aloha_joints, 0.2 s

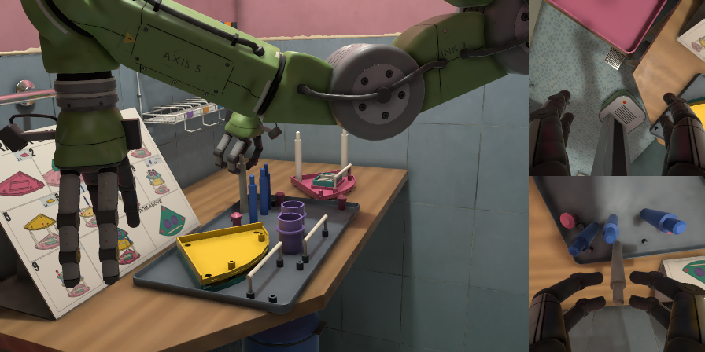R joints -9 13 46 41 31 -100 -60, 656 -101 108, 29 5 -96, -17 99 0, 32, tips 18 -24 131, 18 24 131, -18 24 131, -18 -23 130. L joints 46 -36 93 58 114 155 -156, 330 452 196, 0 0 -100, 71 -70 0, 126, tips 18 74 147, 18 -74 147, -18 -74 147, -18 74 147. Torso joints 761. Base. Camera -141 731 409, 63 -73 -27, -77 -64 -4
[0.799, -0.622, 1.620, 1.019, 1.994, 2.704, -2.724, 1.00, 0.018, 0.074, 0.147, 0.018, -0.074, 0.147, -0.018, -0.074, 0.147, -0.018, 0.074, 0.147, -0.165, 0.232, 0.809, 0.712, 0.541, -1.747, -1.040, 0.25, 0.018, -0.024, 0.131, 0.018, 0.024, 0.131, -0.018, 0.024, 0.131, -0.018, -0.023, 0.130, 0.761, 0.000, 0.000, 0.000]

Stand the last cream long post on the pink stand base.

[0.799, -0.621, 1.619, 1.018, 1.993, 2.703, -2.724, 1.00, 0.018, 0.074, 0.147, 0.018, -0.074, 0.147, -0.018, -0.074, 0.147, -0.018, 0.074, 0.147, -0.165, 0.232, 0.809, 0.712, 0.541, -1.748, -1.040, 0.11, 0.018, -0.017, 0.130, 0.018, 0.016, 0.130, -0.018, 0.017, 0.130, -0.018, -0.017, 0.130, 0.761, 0.000, 0.000, 0.000]
